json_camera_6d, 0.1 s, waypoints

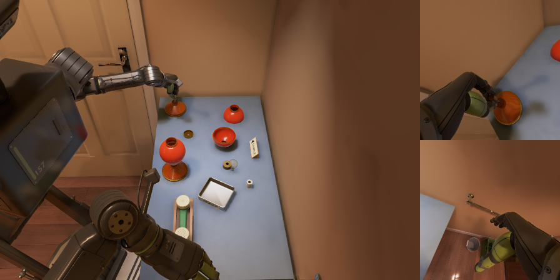R -50 259 658, -1 66 75, 96 22 -18, 96, tips 15 -12 123, 21 106 124, 4 106 125, -13 107 122, -28 104 102. L -162 -202 1454, 5 60 80, -33 76 -56, 4, tips 17 -36 124, 22 -60 126, 6 -50 123, -10 -43 56, -22 -42 51. Base. Camera 1054, 1 -66 -75
{"right": {"position": [-0.050, 0.259, 0.658], "rotation": [0.285, -0.718, 0.635, 0.958, 0.220, -0.182], "gripper": 0.096, "thumb": [0.015, -0.012, 0.123], "index": [0.021, 0.106, 0.124], "middle": [0.004, 0.106, 0.125], "ring": [-0.013, 0.107, 0.122], "little": [-0.028, 0.104, 0.102]}, "left": {"position": [-0.162, -0.202, 1.454], "rotation": [0.942, 0.238, -0.236, -0.331, 0.762, -0.556], "gripper": 0.004, "thumb": [0.017, -0.036, 0.124], "index": [0.022, -0.060, 0.126], "middle": [0.006, -0.050, 0.123], "ring": [-0.010, -0.043, 0.056], "little": [-0.022, -0.042, 0.051]}, "base": [0.000, 0.000, 0.000]}

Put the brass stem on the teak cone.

{"right": {"position": [-0.049, 0.258, 0.658], "rotation": [0.285, -0.718, 0.635, 0.958, 0.219, -0.182], "gripper": 0.096, "thumb": [0.015, -0.012, 0.123], "index": [0.021, 0.106, 0.124], "middle": [0.004, 0.106, 0.125], "ring": [-0.013, 0.107, 0.122], "little": [-0.028, 0.104, 0.102]}, "left": {"position": [-0.162, -0.200, 1.456], "rotation": [0.942, 0.239, -0.234, -0.332, 0.760, -0.559], "gripper": 0.000, "thumb": [0.018, -0.057, 0.116], "index": [0.021, -0.041, 0.119], "middle": [0.006, -0.049, 0.122], "ring": [-0.010, -0.042, 0.056], "little": [-0.022, -0.042, 0.051]}, "base": [0.000, 0.000, 0.000]}
